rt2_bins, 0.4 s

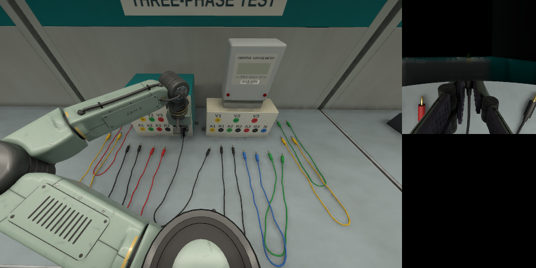R 654 77 65, 20 0 -98, -4 -100 0, 11. Base. Head 0 46. Camera 236 0 489, 70 0 -72, 0 -100 0

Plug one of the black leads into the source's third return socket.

0 141 128 128 128 128 128 255 128 128 128 128 128
